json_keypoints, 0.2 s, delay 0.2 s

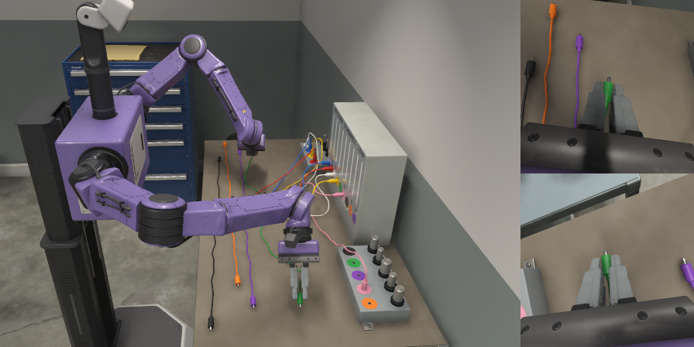R 551 -433 914, 0 -55 -84, -99 13 -8, 12. L 487 290 925, 11 70 -70, 99 -15 0, 12. Base. Camera 382 -1207 1684, 8 87 -50, 100 -8 2
{"right": {"points": [550.9, -367.3, 1014.2, 567.0, -435.1, 915.1, 534.9, -430.9, 912.4]}, "left": {"points": [474.3, 205.2, 1009.6, 503.0, 287.1, 925.2, 470.9, 291.9, 925.1]}, "base": [0.0, 0.0, 0.000]}

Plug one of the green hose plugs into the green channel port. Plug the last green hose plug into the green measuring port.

{"right": {"points": [569.6, -367.2, 1056.2, 587.0, -404.8, 943.1, 567.8, -398.8, 940.0]}, "left": {"points": [489.2, 139.6, 1051.7, 537.1, 210.9, 967.3, 519.1, 220.2, 967.3]}}
